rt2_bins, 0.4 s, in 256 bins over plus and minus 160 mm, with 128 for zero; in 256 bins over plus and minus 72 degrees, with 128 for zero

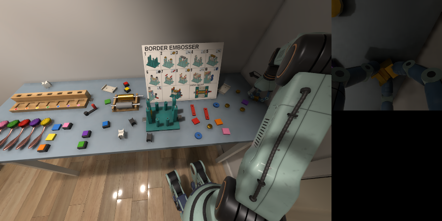R 331 -494 20, -6 -20 -98, -43 -88 20, 23, tips 0 -20 147, 16 9 146, -17 11 147. Base. Camera 77 185 507, 57 -20 -80, -34 -94 0

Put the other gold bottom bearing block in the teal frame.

0 126 130 141 128 128 128 242 128 128 128 128 128 128 128 128 128 128 128 128
